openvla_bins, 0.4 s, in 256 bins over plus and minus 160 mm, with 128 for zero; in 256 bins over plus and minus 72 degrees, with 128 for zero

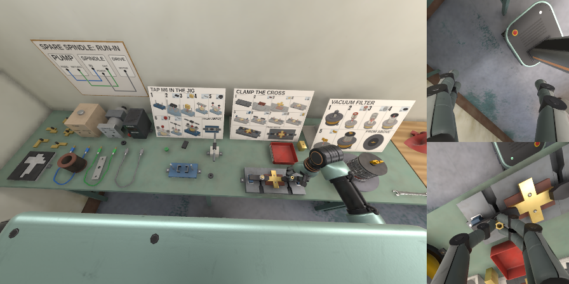R 383 172 685, 0 53 85, -90 -37 23, 0, tips 0 -11 145, 12 7 146, -12 7 146. L -328 419 654, 0 54 84, 75 56 -36, 126, tips 0 75 145, 12 -74 147, -12 -74 147. Base. Camera 1609, 0 -54 -84

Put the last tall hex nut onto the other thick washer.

126 129 128 128 173 198 0 128 128 128 128 128 128 128 128 128 128 128 128 128 128 128 255 128 128 128 128 128 128 128 128 128 128 128 128
